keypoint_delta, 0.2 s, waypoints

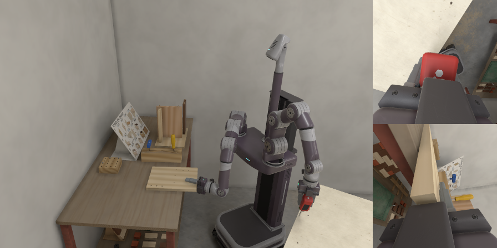R 4 1135 1447, -92 2 39, -1 -100 1, 22. L 601 1034 1150, 0 100 0, -97 0 25, 46. Base. Camera 1908, 0 45 89, 100 0 0

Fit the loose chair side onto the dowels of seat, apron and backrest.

R499481500499478499500522499 L500499500509500498490500503
